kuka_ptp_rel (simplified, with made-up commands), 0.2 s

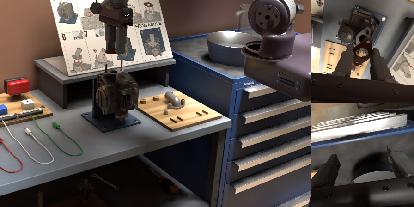R joints -7 0 35 122 0 23 7, 314 -154 222, 0 0 -100, 0 100 0, 94. L joints 31 22 36 73 0 50 -113, 439 413 242, -1 -1 -100, 99 13 -1, 34. Torso joints 839. Base. Camera -792 1210 703, 72 -56 -40, -59 -80 6

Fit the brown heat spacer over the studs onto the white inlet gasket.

R: PTP_REL {A1 -0.05, A2 -0.04, A3 0.00, A4 0.04, A5 -0.03, A6 -0.01, A7 0.08}
L: PTP_REL {A1 0.24, A2 1.00, A3 0.60, A4 -0.18, A5 0.00, A6 -1.42, A7 -0.23}
L: GRIP(29.6)
